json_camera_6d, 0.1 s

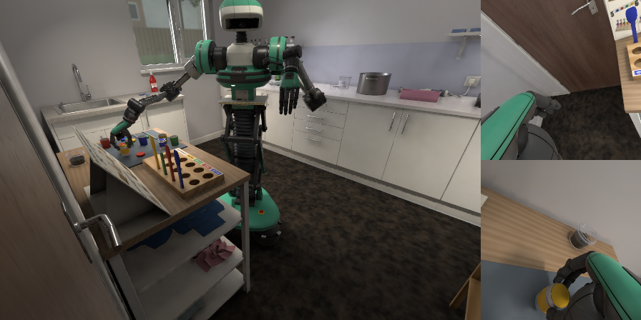R -600 -68 1103, 3 89 46, -94 17 -28, 33, tips 15 22 124, 24 70 125, 6 70 125, -10 42 56, -22 42 51. L 177 -215 879, 3 89 46, 23 -45 86, 96, tips 15 12 123, 21 -106 124, 4 -106 125, -13 -107 122, -28 -104 102. Base. Camera 1347, -3 -89 -46
{"right": {"position": [-0.600, -0.068, 1.103], "rotation": [0.329, 0.431, -0.840, -0.944, 0.174, -0.280], "gripper": 0.033, "thumb": [0.015, 0.022, 0.124], "index": [0.024, 0.070, 0.125], "middle": [0.006, 0.070, 0.125], "ring": [-0.010, 0.042, 0.056], "little": [-0.022, 0.042, 0.051]}, "left": {"position": [0.177, -0.215, 0.879], "rotation": [-0.972, -0.085, 0.217, 0.232, -0.455, 0.860], "gripper": 0.096, "thumb": [0.015, 0.012, 0.123], "index": [0.021, -0.106, 0.124], "middle": [0.004, -0.106, 0.125], "ring": [-0.013, -0.107, 0.122], "little": [-0.028, -0.104, 0.102]}, "base": [0.000, 0.000, 0.000]}

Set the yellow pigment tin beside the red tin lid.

{"right": {"position": [-0.600, -0.066, 1.104], "rotation": [0.329, 0.431, -0.840, -0.944, 0.173, -0.280], "gripper": 0.018, "thumb": [0.016, 0.042, 0.119], "index": [0.023, 0.060, 0.123], "middle": [0.006, 0.061, 0.123], "ring": [-0.010, 0.042, 0.056], "little": [-0.021, 0.042, 0.051]}, "left": {"position": [0.177, -0.215, 0.879], "rotation": [-0.972, -0.085, 0.217, 0.232, -0.455, 0.860], "gripper": 0.096, "thumb": [0.015, 0.012, 0.123], "index": [0.021, -0.106, 0.124], "middle": [0.004, -0.106, 0.125], "ring": [-0.013, -0.107, 0.122], "little": [-0.028, -0.104, 0.102]}, "base": [0.000, 0.000, 0.000]}
